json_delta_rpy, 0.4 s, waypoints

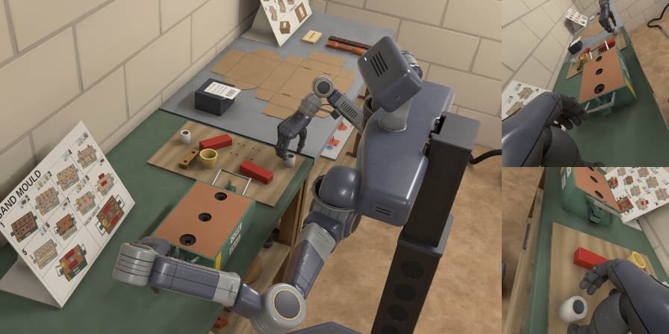R 359 -277 923, 0 0 -100, 48 88 0, 50, tips 15 14 125, 24 80 125, 7 79 126, -10 40 66, -21 39 59. L 391 479 1062, 6 -16 -98, -35 92 -17, 62, tips 15 -8 125, 21 -85 126, 4 -85 126, -13 -86 122, -28 -87 109. Base. Camera -123 1276 2109, 29 -73 -61, -91 -42 7

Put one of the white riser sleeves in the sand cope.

{"right": {"position": {"x": 0.2, "y": 0.1, "z": -14.5}, "grip": 0.52, "thumb": {"thumb_x": 0.1, "thumb_y": -0.1, "thumb_z": -0.1}, "index": {"index_x": -0.3, "index_y": 0.0, "index_z": 0.8}, "middle": {"middle_x": -0.6, "middle_y": 0.3, "middle_z": 0.0}, "ring": {"ring_x": 0.0, "ring_y": 0.1, "ring_z": 0.0}, "little": {"little_x": 0.2, "little_y": 0.0, "little_z": 0.0}}, "left": {"position": {"x": -0.1, "y": -0.2, "z": -0.1}, "thumb": {"thumb_x": 0.1, "thumb_y": -0.1, "thumb_z": 0.0}, "index": {"index_x": 0.0, "index_y": -0.2, "index_z": 0.0}, "middle": {"middle_x": 0.1, "middle_y": 0.4, "middle_z": -0.1}, "ring": {"ring_x": 0.0, "ring_y": 0.5, "ring_z": 0.0}, "little": {"little_x": 0.0, "little_y": 0.1, "little_z": 0.0}}, "base": {"forward": 0.0, "left": 0.1, "turn_left": 0.0}}
